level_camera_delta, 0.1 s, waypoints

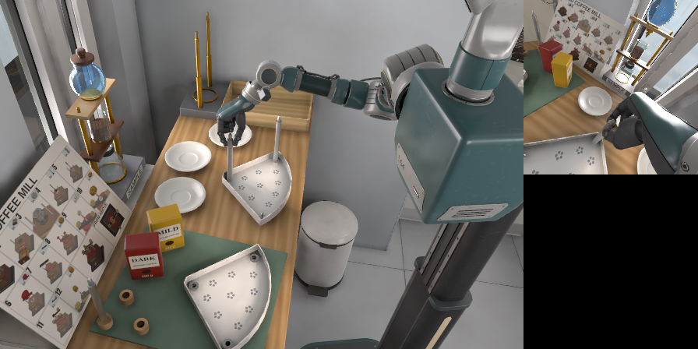R -47 824 1006, 2 96 -27, -100 0 -6, 2, tips 15 36 124, 15 61 125, 6 44 67, -10 41 58, -21 40 53. Base. Camera 993, 4 69 73, 100 -5 0

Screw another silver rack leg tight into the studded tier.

R501502501500580499498t502515495i502485495m500500497r500500499l500500500 B500500500
